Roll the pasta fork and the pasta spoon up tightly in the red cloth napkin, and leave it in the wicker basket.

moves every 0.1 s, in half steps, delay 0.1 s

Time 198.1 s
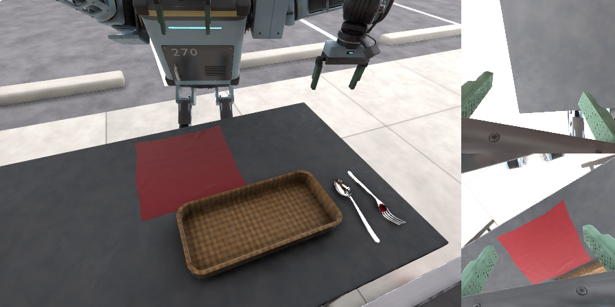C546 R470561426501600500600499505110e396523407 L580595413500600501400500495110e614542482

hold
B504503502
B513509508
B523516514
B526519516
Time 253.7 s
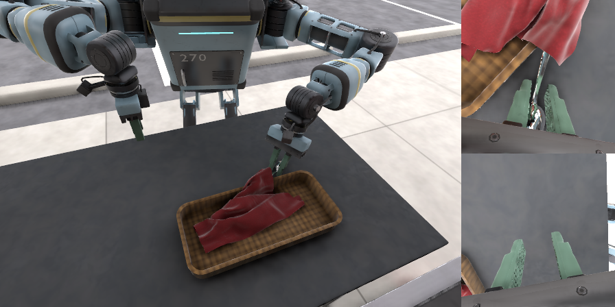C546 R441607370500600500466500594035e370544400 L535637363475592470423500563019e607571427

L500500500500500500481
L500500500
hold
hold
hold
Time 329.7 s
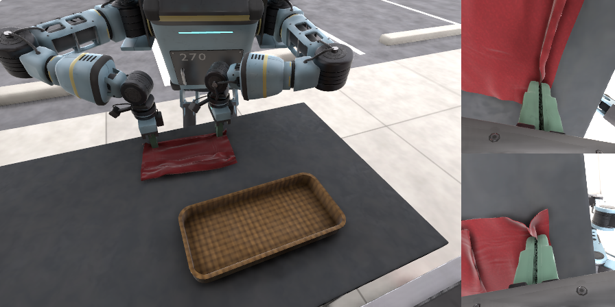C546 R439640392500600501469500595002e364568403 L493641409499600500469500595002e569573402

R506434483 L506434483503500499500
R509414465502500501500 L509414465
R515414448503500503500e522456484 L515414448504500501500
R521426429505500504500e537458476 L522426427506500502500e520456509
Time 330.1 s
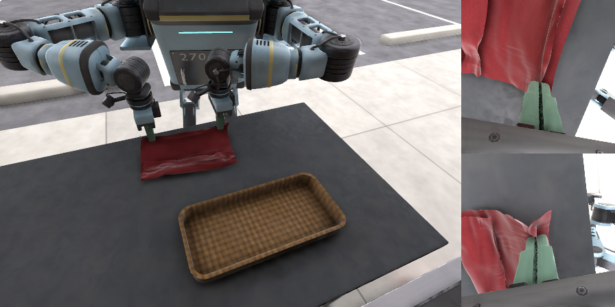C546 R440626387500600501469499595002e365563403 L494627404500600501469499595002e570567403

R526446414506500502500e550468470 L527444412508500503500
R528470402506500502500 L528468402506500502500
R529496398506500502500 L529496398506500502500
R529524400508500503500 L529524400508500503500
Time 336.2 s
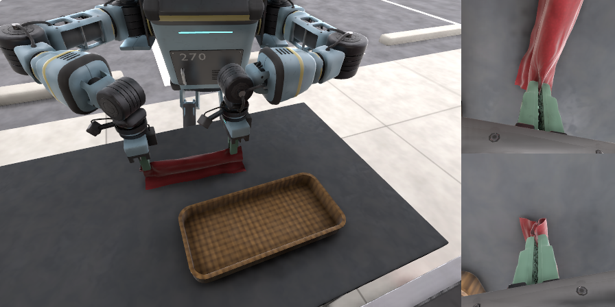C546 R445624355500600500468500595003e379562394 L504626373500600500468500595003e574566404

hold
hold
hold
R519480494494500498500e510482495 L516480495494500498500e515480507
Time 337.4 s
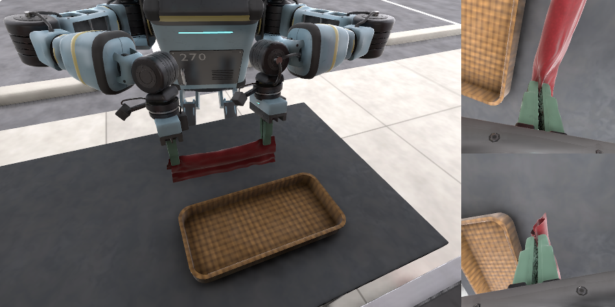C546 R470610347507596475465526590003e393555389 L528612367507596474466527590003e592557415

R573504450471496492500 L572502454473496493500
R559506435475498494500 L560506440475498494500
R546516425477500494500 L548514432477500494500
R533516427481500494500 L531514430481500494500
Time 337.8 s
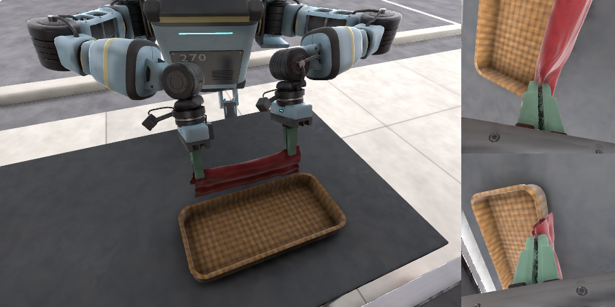C546 R486612333512589455466546582003e408557386 L544613355513588455466547582003e600558422

R518514439485498495500 L520512439485500495500
R508508463491500497500 L508506463
L502504488
hold
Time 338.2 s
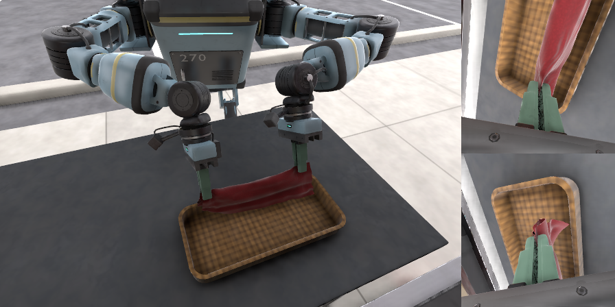C546 R489613325515585449467553578003e412560385 L547615346515585449467553578003e599560421

hold
hold
hold
hold
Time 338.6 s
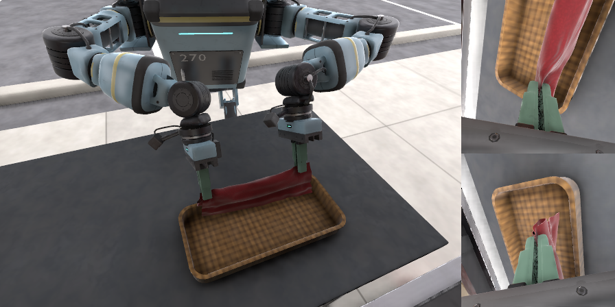C546 R489613325515585449467553578003e411560385 L546615346515585449467553578003e599560421

hold
hold
hold
hold
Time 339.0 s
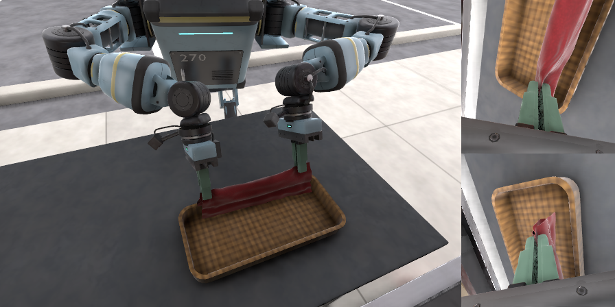C546 R489613325515585449467553578003e411560385 L547615346515585449467553578003e599560421

hold
hold
hold
hold
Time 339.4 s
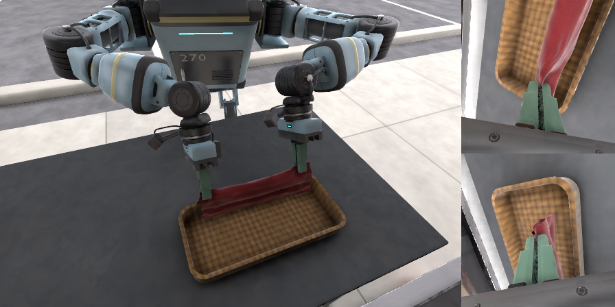C546 R489613325515585449467553578003e411560385 L547615346515585449467553578003e599560421

hold
hold
hold
hold
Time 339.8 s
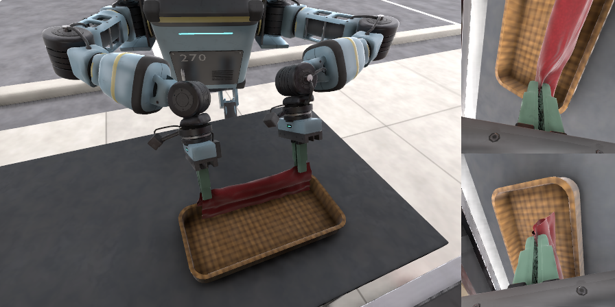C546 R489613325515585449467553578003e411560385 L546615346515585449467553578003e599560421

hold
hold
hold
hold
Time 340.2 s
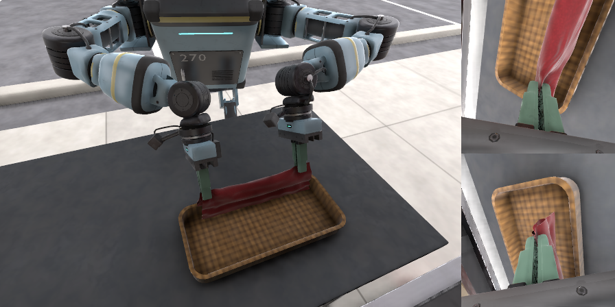C546 R489613325515585449467553578003e411560385 L546615346515585449467553578003e599560421

hold
hold
hold
hold
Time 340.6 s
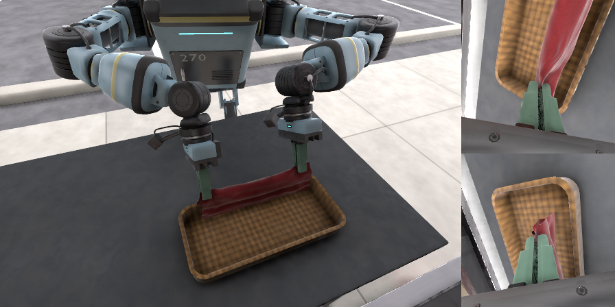C546 R489613325515585449467553578003e411560385 L546615346515585449467553578003e599560421

hold
hold
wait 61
R502520482500498500500 L503520484497498501500
R506540462 L505538466
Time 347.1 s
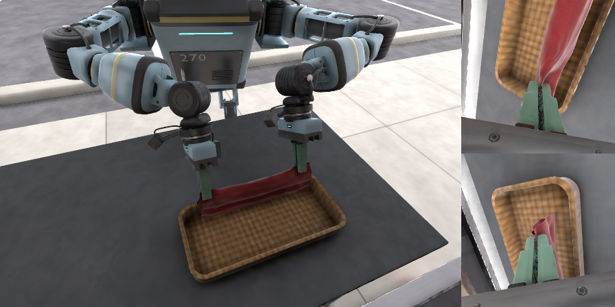C546 R489614324515585449467553578003e411560385 L547615346515585449467553578003e599560421

R512548451499498502500 L509546454500498500500
R515538448497498501500e546522500 L514540452500498500500
R517530449 L516532451
R519524449 L518524451
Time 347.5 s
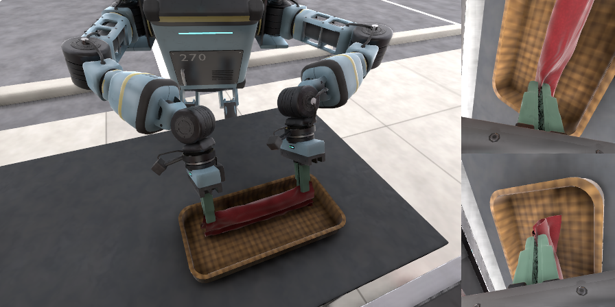C546 R492623313515585449465552578003e422567385 L549625335515585449465553578003e595565417

R521522450 L518522453
R519516456 L516516457
R510514476 L510516476
R501514498 L501516498
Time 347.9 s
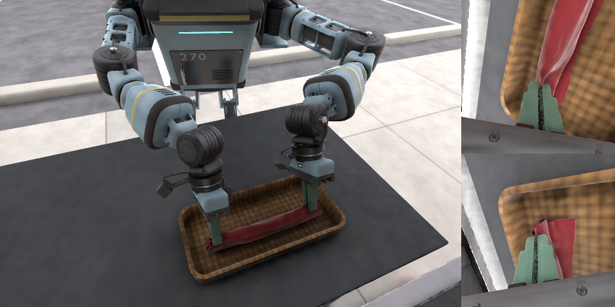C546 R495628305515585450465552578003e432571387 L553629327515585449465553578003e592568414

R492516516 L492516516
R487516527 L489516528
R486518531 L489516532e510500508
R487518532 L490518530e510500508
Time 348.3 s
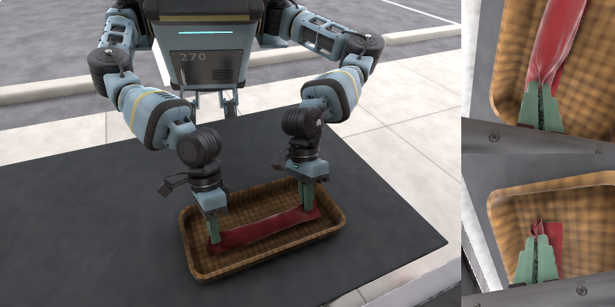C546 R493631309515585449465553577003e427572386 L551633332515585449466553577003e593570415

R488520530 L489518528
R489518526 L489520526
R494512517 L494510517
L498504506
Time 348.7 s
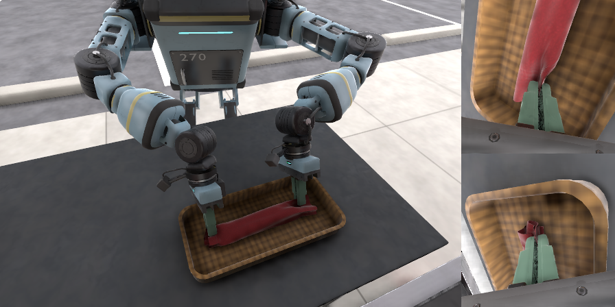C546 R491635314515585449465553577003e422573386 L549636337515585449465553577003e594570416

L500500500
hold
R500500500500500500517 L500500500500500500517
hold
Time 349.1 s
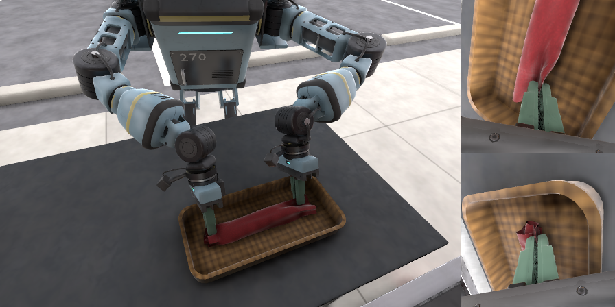C546 R491635314515585449465553577004e421573386 L549637337515585449465553578003e594571416

hold
hold
R499496502 L499496502
R494476513 L496476513
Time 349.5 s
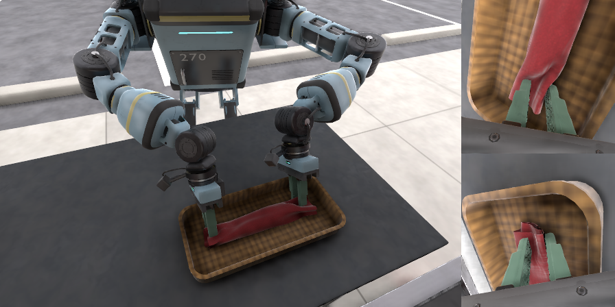C546 R491635315515585449465553578020e421573385 L549636337515585449465553578020e594571416

R489454526500500500503 L489454526500500500503
R485438533502500501500 L486440535502500501500
R486436537506500502513e468452500 L487436540506500502510e511464510
R487430538511500504500 L487430540511500504500e510458509
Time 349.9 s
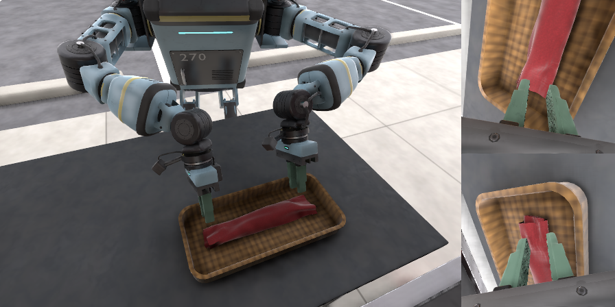C546 R488623321515585450465552578033e414565385 L546625344515586450465551578033e597565419

R489426541517500506517 L489426541517500506517e508458509
R491424541523500508500 L489424541523500508500e501456504
R489424539528500509513 L491424541527500507513
R493432534527500507500 L493434535525500506500
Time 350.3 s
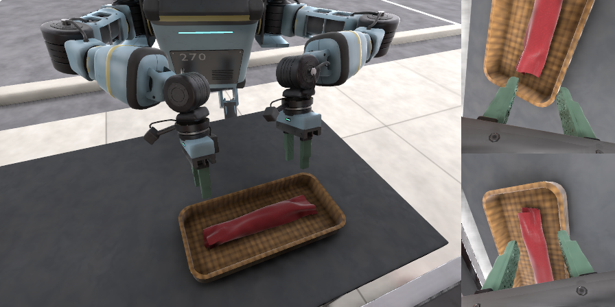C546 R486607330510593464463537585060e413555386 L544608352511593464463537585060e598556420

R495450528522500505500 L493450527521500507500
R497474516511500504500 L496472513513500504500
hold
L500500500
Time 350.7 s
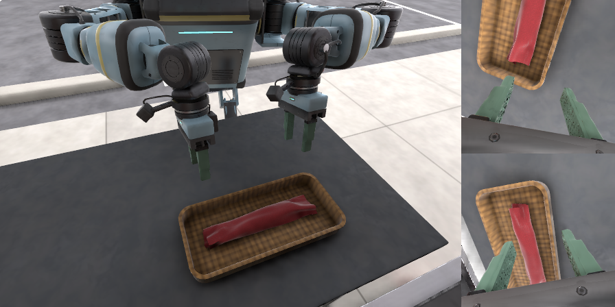C546 R485600334508596473462528588060e414551386 L543601356507596474462527588060e597553420

R501500498
hold
R500500500
hold
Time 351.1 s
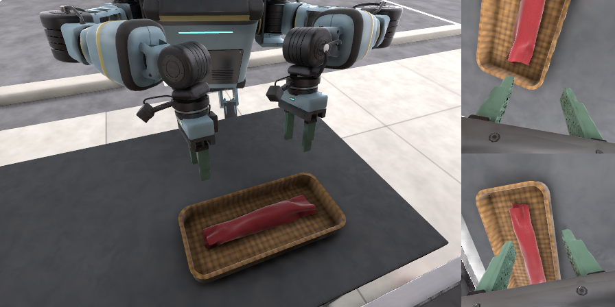C546 R485600334508596473462527588060e415551386 L543601356508596474462527588060e597553420

hold
hold
hold
hold
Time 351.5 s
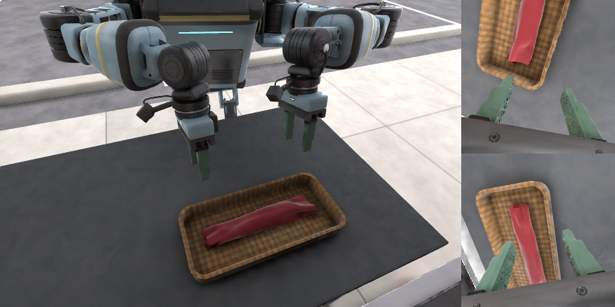C546 R485600334508596473462528588060e414551386 L543601356508596474462527588060e597553420

done
